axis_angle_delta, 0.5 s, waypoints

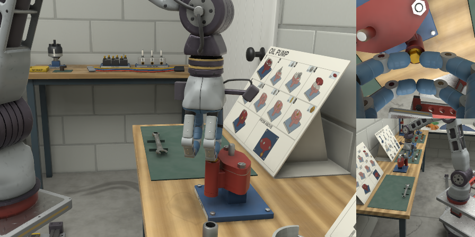R 366 -492 102, 0 -1 -100, -98 -21 0, 9, tips 19 -13 131, 18 12 131, -18 8 130, -18 -7 130. Camera -215 -723 343, 87 42 -26, 44 -90 2

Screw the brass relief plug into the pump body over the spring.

position: -1.3 -1.3 -0.1; rotation: 0.00 0.01 1.00 64.8; gripper: 1.5; thumb: 0.0 -0.3 0.0; index: 0.0 0.3 0.0; middle: 0.0 0.6 0.1; ring: 0.0 -0.7 0.1
